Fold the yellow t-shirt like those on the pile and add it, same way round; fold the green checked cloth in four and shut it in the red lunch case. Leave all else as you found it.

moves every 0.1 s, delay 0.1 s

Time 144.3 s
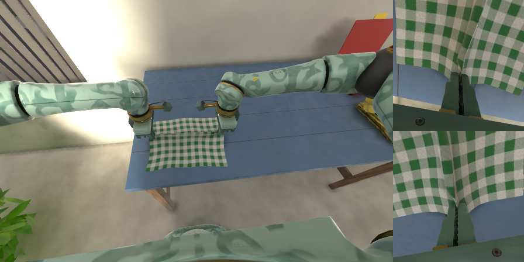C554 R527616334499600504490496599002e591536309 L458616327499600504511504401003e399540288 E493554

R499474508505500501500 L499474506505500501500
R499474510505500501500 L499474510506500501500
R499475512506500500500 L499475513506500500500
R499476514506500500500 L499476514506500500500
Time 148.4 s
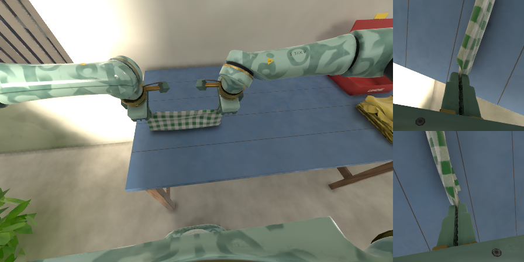C554 R525601345496594534490466593002e595529308 L457602338496594534510535407003e397535286 E493554

R502514483502500500500 L501514483501500500500
R502514484 L501514484501500500500
R502513484502500500500 L502514484502500500500
R502514484 L502514484
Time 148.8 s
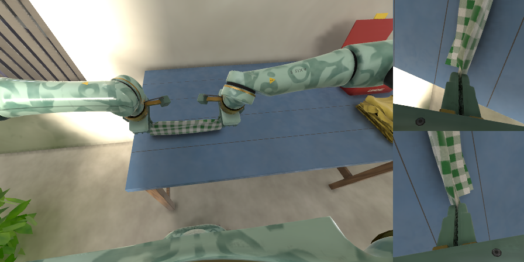C554 R526607338496593536490464593002e596532307 L458608331496593536510537407003e395538285 E493554

R502514484502500500500 L501514484502500501500
R502514484 L501514484
R502514484502500500500 L502514484502500500500
R502514484 L502514484502500500500
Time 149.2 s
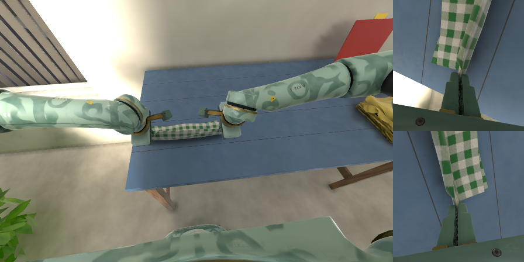C554 R527613332496592539490461592002e596536307 L459614325495592539510539408003e395542285 E493554

R502514483502500500500 L501514484502500500500
R502513483502500501500 L501514483
R502512483502500501500 L502513483502500500500
R502512483 L502512483
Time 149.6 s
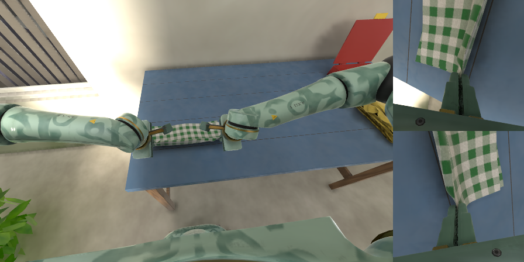C554 R528619325495591541490459591002e596540307 L459620318495591541510541409003e394547284 E493554

R502510484502500500500e495504502 L502510484502500501500e502506500
R501508485e488492506 L502508485e502505501
R501505487501500500500e483482508 L501505487501500500500e501505500
R501504490e482479508 L501503490501500500500
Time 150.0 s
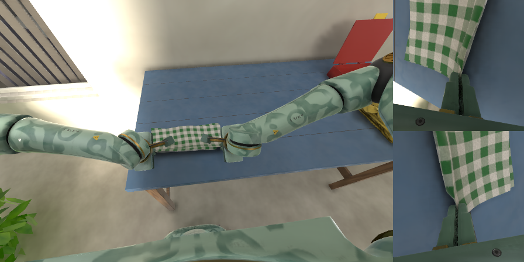C554 R528623319494590543490457590002e594540308 L460623312495590543509543410003e395549284 E493554

R501501495e488486504 L500501495
R501500498
hold
hold
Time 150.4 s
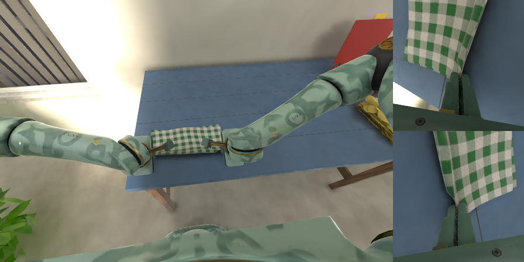C554 R528624317495590543490457590002e589534310 L460624310495590544509544411003e395550284 E493554

L500500500
R500499500501501500513 L500500500500500500513
hold
hold
hold
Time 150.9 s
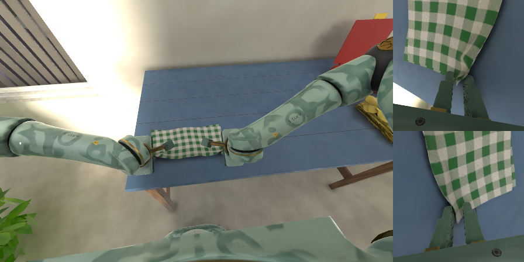C554 R528623318495590543491456589015e589534310 L460624310495590544509544411016e395550284 E493554

R500500499500499500513 L500499499500500500513
hold
R500499500500500500500
R500499500
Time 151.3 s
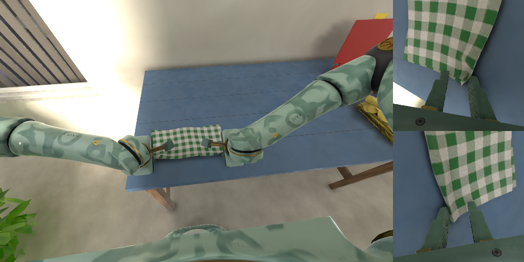C554 R528623318495590543490456589028e589534310 L460624310495590544509544411029e395550284 E493554

L500500500
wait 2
R501496496499500500504 L500495496500500500503
R502491493 L501491492499500500500
R502485491498500499500 L501486490497500500500
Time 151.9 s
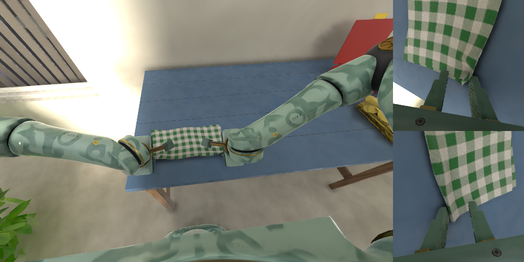C554 R528623317495590543490457590032e589534310 L460623310495590543509544411032e395550284 E493554

R501481490496500499506 L501481489496500499506
R501478492494500499500 L500477492495500499500
R501476496493500499508 L500476496493500499508
R501476500492500498500 L500476500491500500500
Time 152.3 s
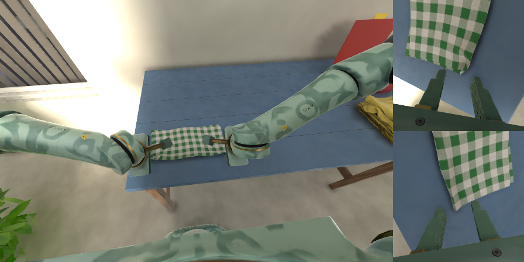C554 R529615313496592538490462592038e592528309 L461616306496592539510539408038e394544284 E493554

R500478503491500498504 L500478503491500500504
R499483504492500499500 L500483505492500499500
R499488505495500500500 L500488504494500499500
R499493503497500500500 L500493503
